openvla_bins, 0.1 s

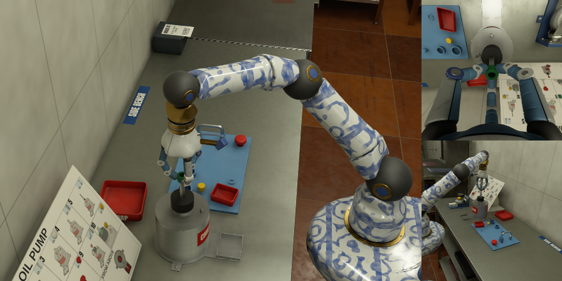R -66 83 1304, -2 76 65, -64 50 -59, 17, tips 0 -17 145, 13 8 145, -15 8 145. Base. Camera 1159, 2 -76 -65

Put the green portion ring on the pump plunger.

128 128 128 128 128 128 5 128 128 128 128 128 128 128 128 128 128 128 128
